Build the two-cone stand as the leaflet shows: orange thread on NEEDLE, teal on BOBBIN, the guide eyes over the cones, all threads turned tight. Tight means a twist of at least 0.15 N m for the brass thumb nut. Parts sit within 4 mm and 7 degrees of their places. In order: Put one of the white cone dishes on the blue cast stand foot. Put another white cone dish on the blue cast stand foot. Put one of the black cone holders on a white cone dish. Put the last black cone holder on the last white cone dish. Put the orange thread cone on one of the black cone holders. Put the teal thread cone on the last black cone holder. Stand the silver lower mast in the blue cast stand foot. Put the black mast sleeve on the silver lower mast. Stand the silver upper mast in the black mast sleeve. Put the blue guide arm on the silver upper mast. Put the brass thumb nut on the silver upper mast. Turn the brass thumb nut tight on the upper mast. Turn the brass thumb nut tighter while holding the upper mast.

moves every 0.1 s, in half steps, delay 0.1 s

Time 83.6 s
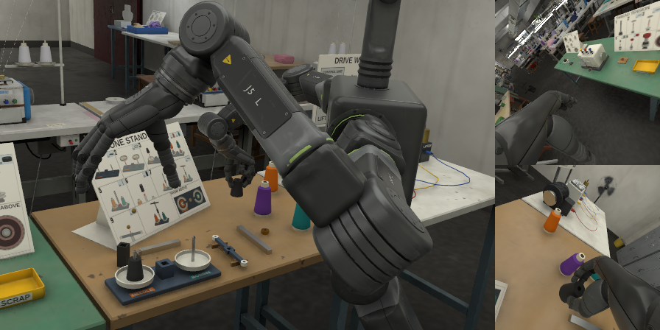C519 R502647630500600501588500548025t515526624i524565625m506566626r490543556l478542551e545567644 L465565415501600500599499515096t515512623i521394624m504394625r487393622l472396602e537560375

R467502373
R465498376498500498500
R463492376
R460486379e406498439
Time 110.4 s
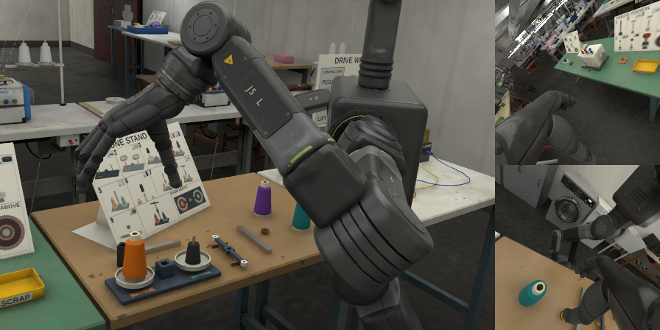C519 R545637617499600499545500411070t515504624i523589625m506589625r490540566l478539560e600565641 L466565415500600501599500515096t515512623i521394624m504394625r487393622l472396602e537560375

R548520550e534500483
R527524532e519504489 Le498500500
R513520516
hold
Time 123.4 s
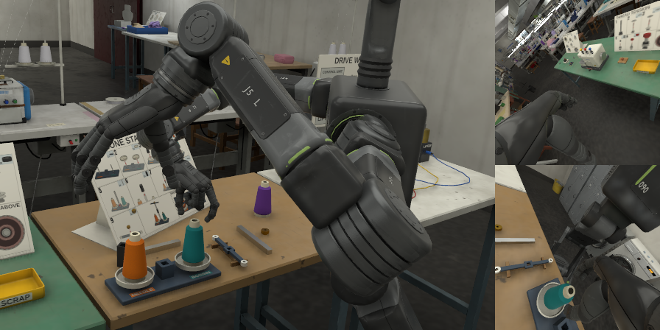C519 R477635548501600500595500470058t515510624i523583626m506583626r490541565l479539559e498565608 L465565415501600501599499515096t515512623i521394624m504394625r487393622l472396602e537560375

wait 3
Rt500499500i500501500m500499500
Rt500495501i498507501m499488496
Rt500487500i495515500m499470480
Rt500482499i494519499m500465462
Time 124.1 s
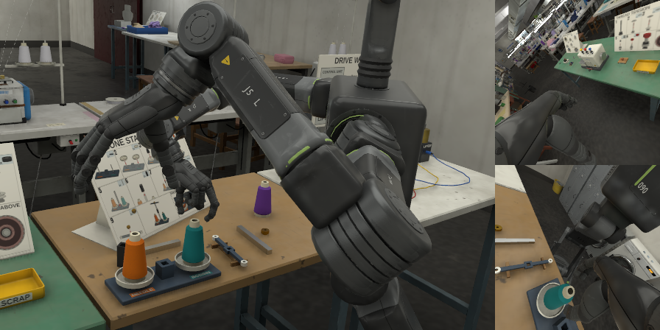C519 R477635548501600500595499470059t515509625i523586626m506580625r490541565l479539559e498565608 L465565415501600501599499515096t515512623i521394624m504394625r487393622l472396602e537560375

Rt500483498i494514497m501475459
hold
Ri498503499
Rm500499494
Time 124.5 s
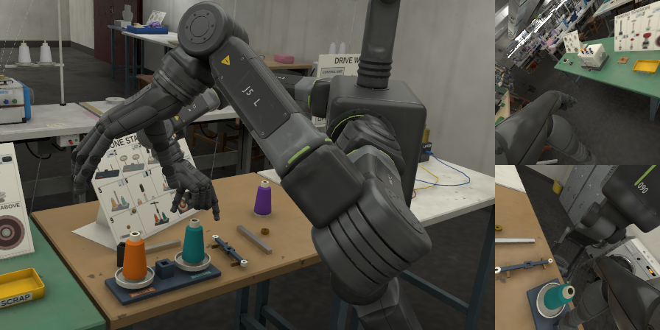C519 R477635548501600500595499470071t515489623i516605624m506544581r490541565l479539559e498565608 L465565415501600501599499515096t515512623i521394624m504394625r487393622l472396602e537560375

hold
Rm500500497
hold
hold
hold
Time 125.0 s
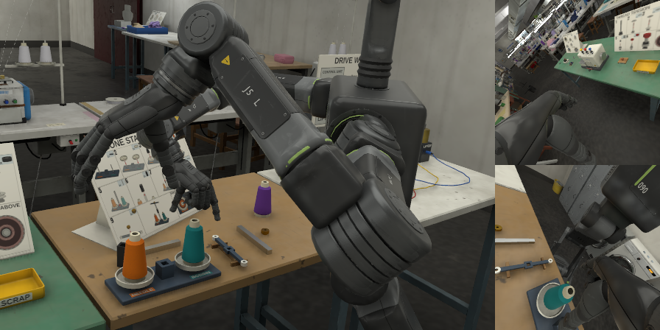C519 R477635548501600500595499470072t515488623i515606623m506543575r490541565l479539559e498565608 L465565415501600501599499515096t515512623i521394624m504394625r487393622l472396602e537560375

R510490513498496500500t500506502i500493502
R518484526498492500500t500512502i500487502
R531500546494482501500t500515501i500483501
R543528560492474501500t500511500i500488500
R553550571490468501500t500508499i500489500
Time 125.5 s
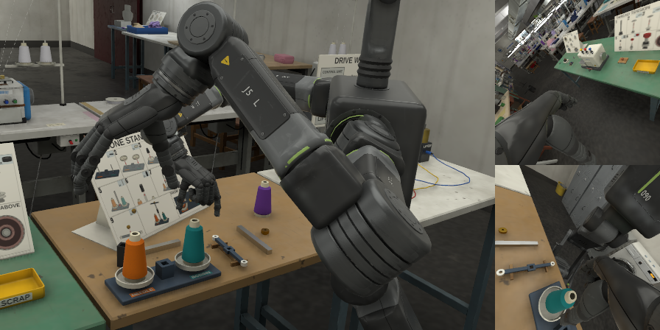C519 R480634552500600499597499475054t515499625i515593626m506543575r490541565l479539559e500564612 L465565415501600501599499515096t515512623i521394624m504394625r487393622l472396602e537560375

R556556577490462501500t500510500i500488500
R558550578488460502500t500512500i500489500
R560542580488460502500t500511500i500495500
R562532580488460500500t500501500i500498500
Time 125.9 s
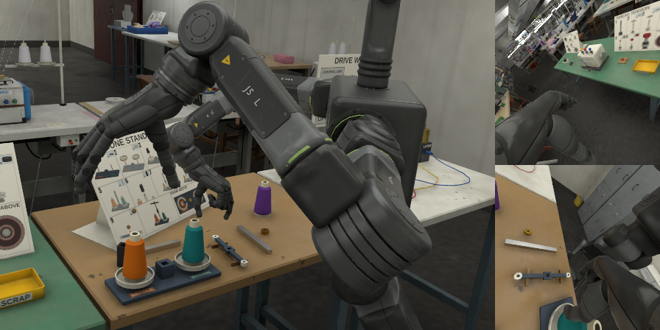C519 R489644566500600492600499498034t515511625i515578625m506543575r490541565l479539559e508568621 L465565415501600501599499515096t515512623i521394624m504394625r487393622l472396602e537560375

R565526581490460498500t500506499i500490499m500500498r500500499l500500499e556498548
R565524581490460498500t500501500i500499500m500500499r500499501l500500501e557494546
R565526581490460498500t500505499i500496499r500499500l500499500
R566536579489460496500t500501500i500504500m500500501r500500501l500500501
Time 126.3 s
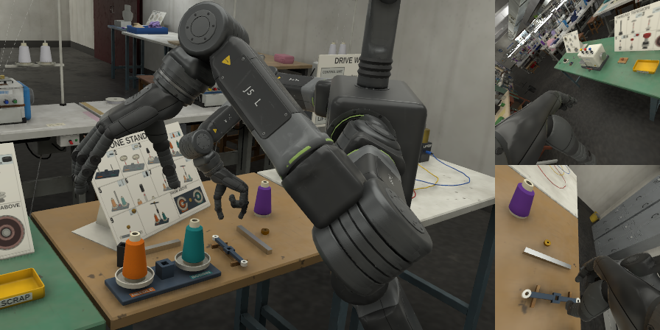C519 R501649581504599484597500523024t515518624i515571625m506543573r490541565l479539559e519568631 L465565415501600501599499515096t515512623i521394624m504394625r487393622l472396602e538560375

R564544577489462496500
R554552565491466495500t500499501
R540554549493474497500t500499500
R522546527497484496500
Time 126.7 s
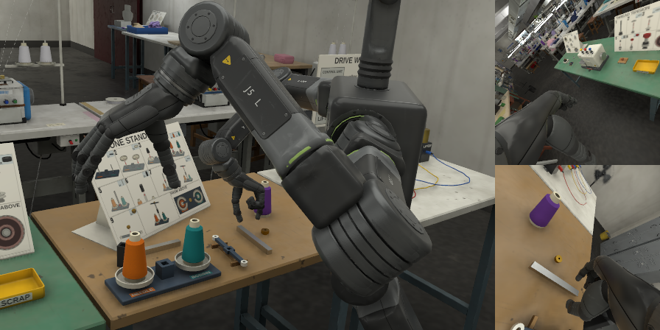C519 R513657595511597479588500547025t515519624i515575625m506543574r490540566l478539560e530570638 L465565415501600501599499515096t515512623i521394624m504394625r487393622l472396602e537560375

R508534513498492498500
R501518504500496500500
hold
hold
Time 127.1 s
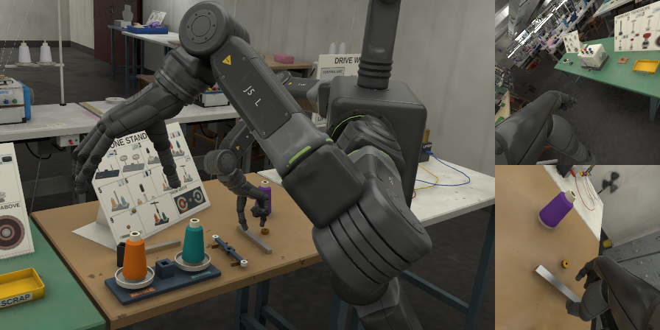C519 R516665598514597478584500554026t515518624i515575625m506543574r490540566l478539560e531573638 L465565415501600501599499515096t515512623i521394624m504394625r487393622l472396602e537560375

hold
R500500502
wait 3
R500500500
R498500498
hold
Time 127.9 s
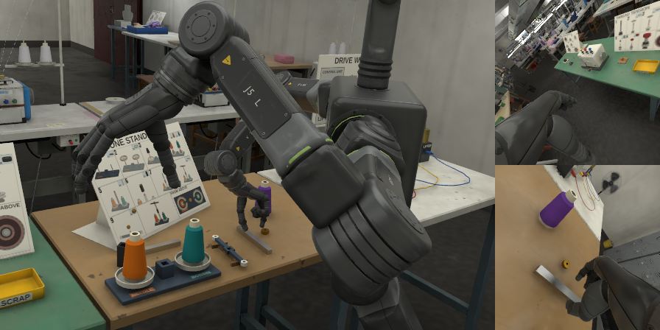C519 R516665598514597478584500554026t515518624i515575625m506543574r490540566l478539560e531573638 L465565415501600500599499515096t515512623i521394624m504394625r487393622l472396602e537560375

hold
hold
R502516502t500503500i500499500
R504534501t500502500
R504546499t501509499i501492499m500500498r500500498l501500498
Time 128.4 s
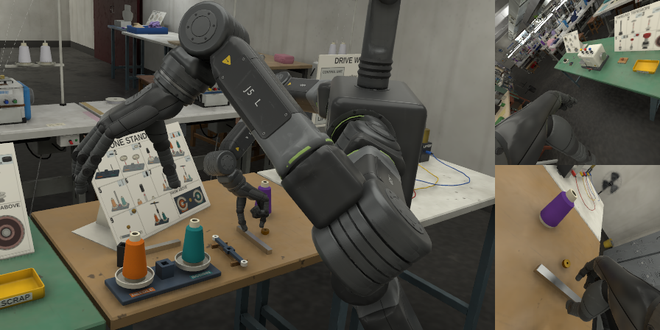C519 R516665598514597478584500554026t515518624i515575625m506543574r490540566l478539560e530574638 L465565415501600501599499515096t515512623i521394624m504394625r487393622l472396602e537560375

R500542500t500502500i500497500m500500501r500499500l501500500
R498532500t500506499i500495499m500500499r500500499l500500499
R500520502t499498501i499501501m500500501r500500501l500500501
Rt500504500i500496500r500501500l500500499
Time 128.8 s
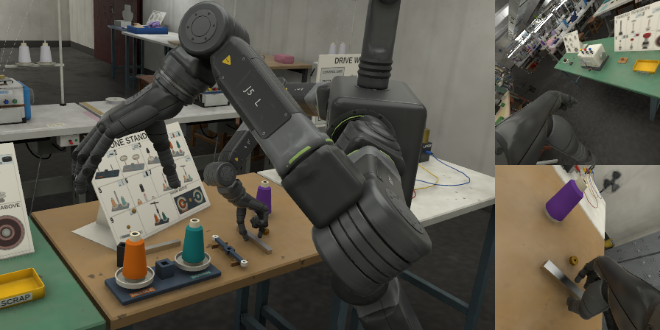C519 R516674598514597478584500554018t515524624i516570625m506543574r490540566l479539559e528578636 L465565415501600500599499515096t515512623i521394624m504394625r487393622l472396602e537560375

R500502500t500497501i500502501r500500501l500500501
R500502500i500502500
hold
Rt500497500i499503500
Rt500504500i499497500
hold
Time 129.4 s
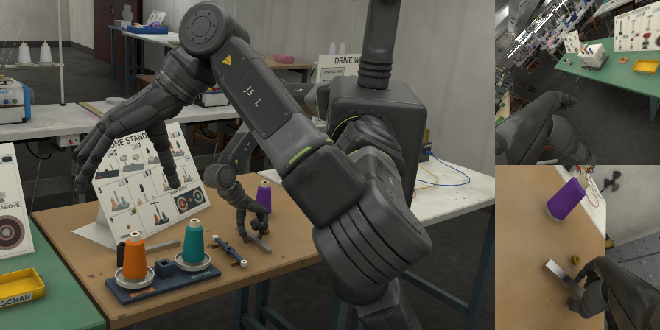C519 R516674598514597478584500554018t515524624i515571625m506543574r490540566l478539560e528578636 L465565415501600501599499515096t515512623i521394624m504394625r487393622l472396602e537560375

hold
Rt501505500i501496500
Rt501505500i501496500
Rt501505500
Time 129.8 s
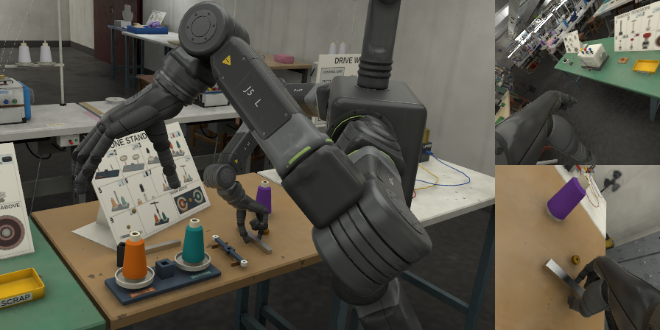C519 R516674598514597478584500554014t514527624i515568625m506543574r490540566l478539560e528578636 L465565415501600501599499515096t515512623i521394624m504394625r487393622l472396602e537560375

Rt500505500i500495500
Rt500505500
Rt500505500i500495500
Rt501505500i501494500
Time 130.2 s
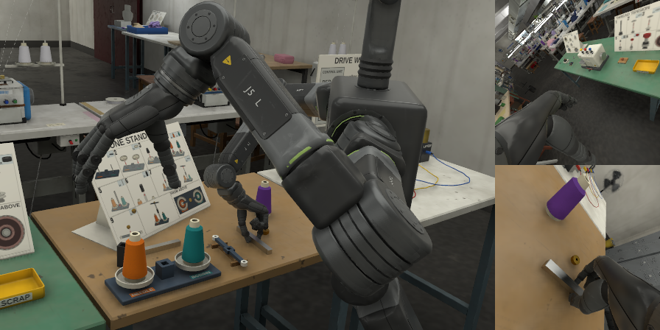C519 R516674598514597478584500554007t514532625i515565626m506543574r490540566l478539560e528578636 L465565415501600501599499515096t515512623i521394624m504394625r487393622l472396602e537560375

Rt501506500i501494500
Rt501502500i501493500
R498504500498500500500t501505498i501493498r500500499l501500499
Rt501511496i502487496m500500497r500500497l501500497
